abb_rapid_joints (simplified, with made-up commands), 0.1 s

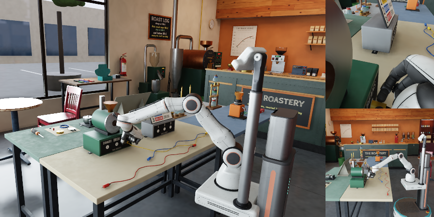R joints -22 36 80 -75 85 128, 765 73 47, 50 -9 -86, -18 -98 0, 1, tips 23 52 155, 26 84 158, 9 64 89, -14 61 80, -31 59 73. Torso joints 347. Base. Camera -328 1309 691, 53 -81 -24, -83 -56 4
MoveAbsJ [-21.6,35.6,79.7,-74.6,85.0,127.8], v10, fine, tool0;
g_MoveTo 1.0;
Set_thumb [23.2,51.7,154.8];
Set_index [26.3,84.2,158.0];
Set_middle [9.1,63.7,89.1];
Set_ring [-14.3,60.7,79.9];
Set_little [-31.1,59.1,72.6];
Set_torso [347.3];
Set_base [0.0,0.0,0.0];

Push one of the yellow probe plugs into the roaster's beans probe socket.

MoveAbsJ [-21.8,34.7,80.4,-74.6,85.4,127.5], v40, fine, tool0;
g_MoveTo 8.7;
Set_thumb [23.2,44.7,154.8];
Set_index [24.3,90.2,157.0];
Set_middle [9.1,62.7,93.1];
Set_ring [-14.3,59.7,81.9];
Set_little [-31.1,58.1,74.6];
Set_base [0.2,0.0,0.0];
